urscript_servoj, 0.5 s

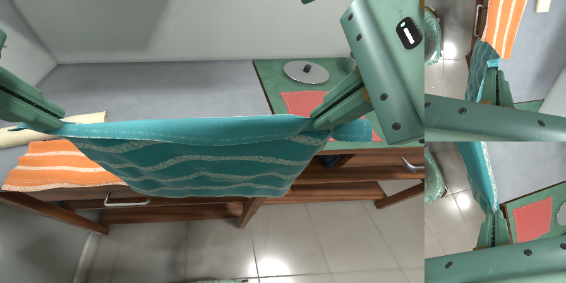R joints 150 42 -79 136 -100 118 -33, 366 -143 1042, 34 -1 -94, 94 0 34, 2. L joints 157 45 -84 134 162 -117 40, 365 160 1060, 35 1 -94, 94 -1 35, 2. Torso joints 155. Base. Head -3 52. Camera 231 -4 1178, 61 -3 -79, -5 -100 0
servoj([2.6143, 0.7284, -1.3813, 2.3695, -1.7529, 2.0572, -0.5721]) # right
rq_move(249) # right
servoj([2.7380, 0.7922, -1.4606, 2.3422, 2.8249, -2.0444, 0.6941]) # left
rq_move(251) # left
set_torso([0.155])
set_base([0.000, 0.000, 0.0000])
set_head([-0.0532, 0.9076])

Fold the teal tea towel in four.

servoj([2.5243, 0.7360, -1.4433, 2.3731, -1.8013, 2.0050, -0.5686]) # right
rq_move(248) # right
servoj([2.6192, 0.7983, -1.4923, 2.3482, 2.7293, -2.0090, 0.6611]) # left
rq_move(248) # left
set_head([-0.0521, 0.9074])
